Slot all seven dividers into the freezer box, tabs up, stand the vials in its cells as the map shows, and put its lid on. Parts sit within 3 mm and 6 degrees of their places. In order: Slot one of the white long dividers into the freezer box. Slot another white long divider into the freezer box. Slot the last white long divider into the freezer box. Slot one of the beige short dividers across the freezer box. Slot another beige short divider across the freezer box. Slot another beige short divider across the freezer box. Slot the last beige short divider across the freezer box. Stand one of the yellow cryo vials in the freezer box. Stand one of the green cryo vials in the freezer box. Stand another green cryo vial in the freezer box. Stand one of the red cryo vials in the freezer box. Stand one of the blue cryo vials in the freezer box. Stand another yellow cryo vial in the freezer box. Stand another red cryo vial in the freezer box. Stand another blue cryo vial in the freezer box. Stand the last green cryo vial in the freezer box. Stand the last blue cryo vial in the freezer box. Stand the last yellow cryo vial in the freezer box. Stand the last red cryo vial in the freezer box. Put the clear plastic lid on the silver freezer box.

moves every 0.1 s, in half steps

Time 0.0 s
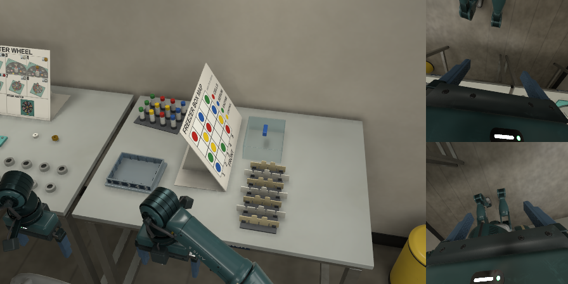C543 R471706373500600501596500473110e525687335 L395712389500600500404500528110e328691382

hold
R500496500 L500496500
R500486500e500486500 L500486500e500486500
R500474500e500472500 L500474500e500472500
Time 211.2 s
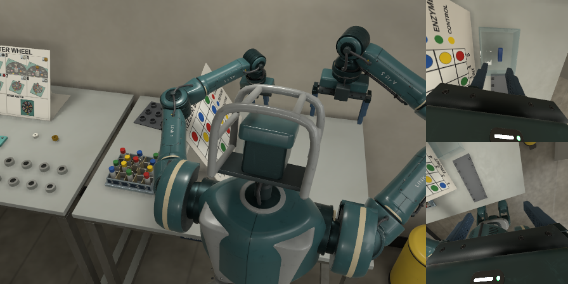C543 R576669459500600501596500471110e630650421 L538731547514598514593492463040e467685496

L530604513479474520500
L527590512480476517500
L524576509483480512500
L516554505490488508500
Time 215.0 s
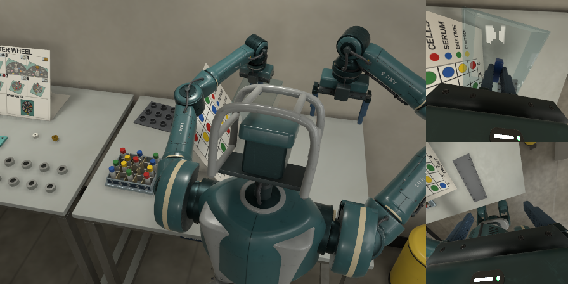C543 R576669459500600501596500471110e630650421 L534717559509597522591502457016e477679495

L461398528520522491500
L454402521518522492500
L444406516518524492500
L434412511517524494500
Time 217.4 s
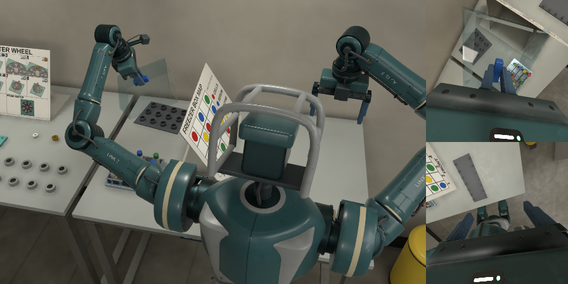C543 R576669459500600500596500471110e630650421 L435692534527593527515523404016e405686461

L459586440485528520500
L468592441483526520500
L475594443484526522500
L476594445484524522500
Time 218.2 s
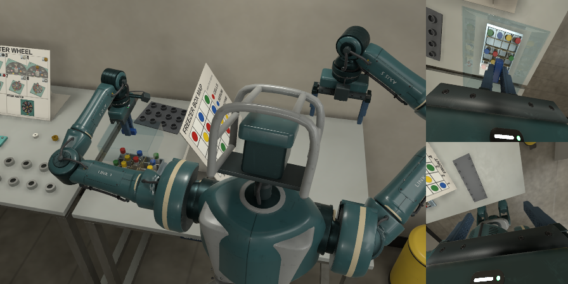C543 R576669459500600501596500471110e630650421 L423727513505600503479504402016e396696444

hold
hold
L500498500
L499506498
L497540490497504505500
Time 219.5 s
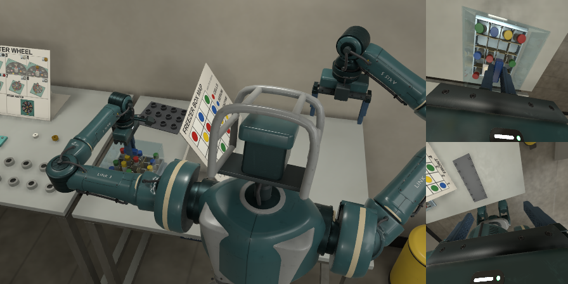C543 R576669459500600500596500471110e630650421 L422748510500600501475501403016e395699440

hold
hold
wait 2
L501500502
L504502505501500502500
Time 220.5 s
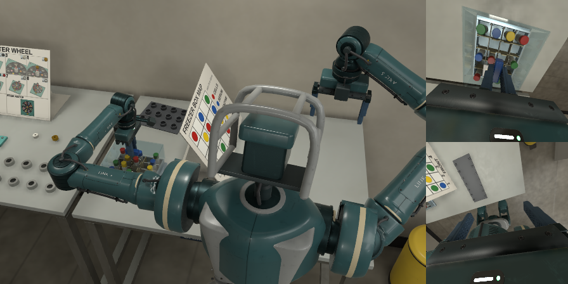C543 R576669459500600501596500471110e630650421 L423750511499600500475500403016e395698441

L499508498
L500510500
L500510500
L500510500
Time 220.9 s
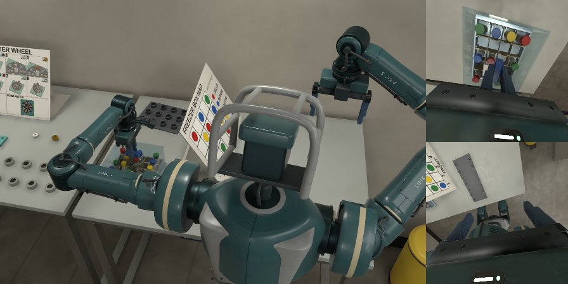C543 R576669459500600501596500471110e630650421 L423752511500600500475500403016e395698441

L500510500
L500510500
L500510500
L500508500
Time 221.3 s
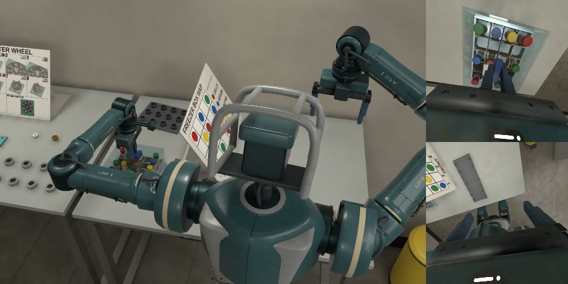C543 R576669459500600501596500471110e630650421 L423755511500600500475500403016e395698441

L500508500
L500510500
L500510500
L500506500
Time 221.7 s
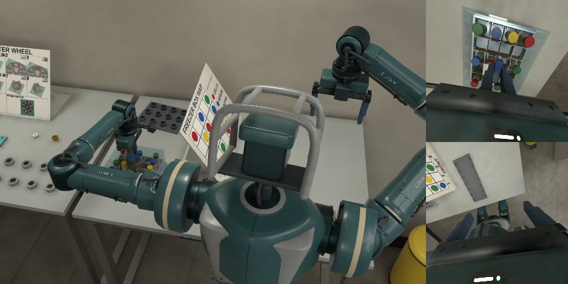C543 R576669459500600501596500471110e630650421 L423757511500600500475500403016e395698441

L500498500
hold
hold
hold
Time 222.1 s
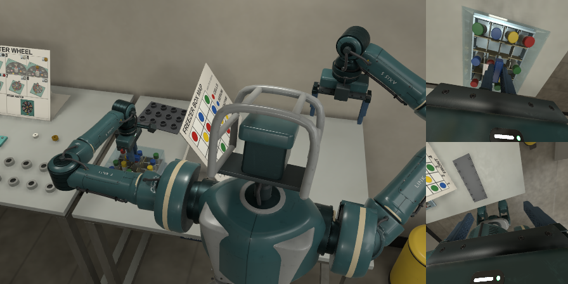C543 R576669459500600501596500471110e630650421 L423757511500600500475500403016e395698441

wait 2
L500500500
L500502500
hold
L500504500500500500517
hold
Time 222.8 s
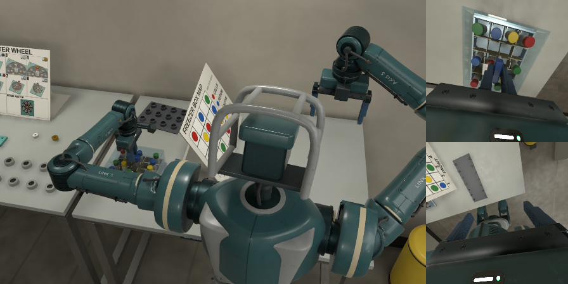C543 R576669459500600501596500471110e630650421 L423757511500600501475501403022e395698441

hold
hold
L499496498
L499480498
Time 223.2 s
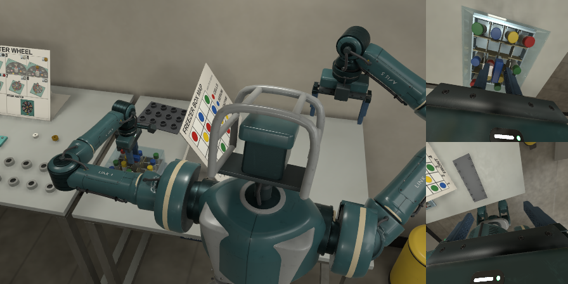C543 R576669459500600501596500471110e630650421 L423757511500600500475500403033e395698441

L499460498500500500503
L495438491
L489426478500500500515
L476434453
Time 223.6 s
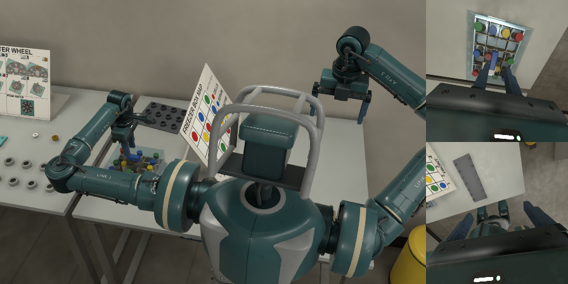C543 R576669459500600500596500471110e630650421 L421743508500600501475501403035e395698439

L463452432500500500524
L459468427
L464478436498500501511e494518437
L476486453e497510459
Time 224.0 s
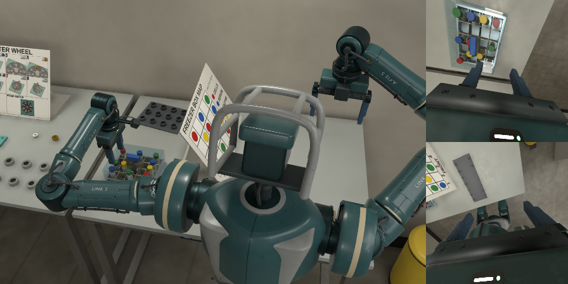C543 R576669459500600501596500471110e630650421 L413737494499600501475501403060e393700425

L485492473e498502475
L494496487e499498485
hold
L500500500
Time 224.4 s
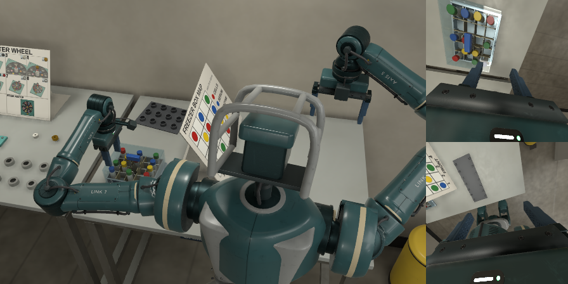C543 R576669459500600501596500471110e630650421 L412736491499600501475500403060e393701421

hold
hold
hold
hold
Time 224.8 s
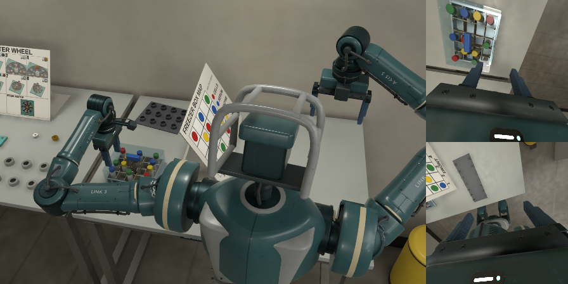C543 R576669459500600501596500471110e630650421 L412736491499600500475500403060e393701421

hold
hold
hold
hold
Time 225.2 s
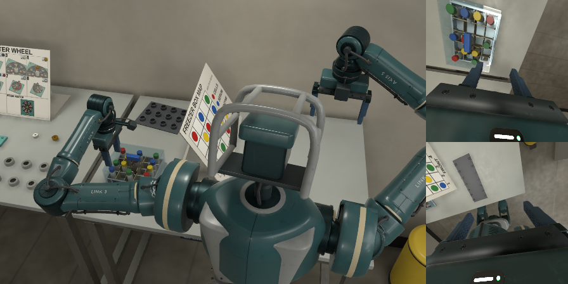C543 R576669459500600501596500471110e630650421 L412736491499600500475500403060e392701421

done
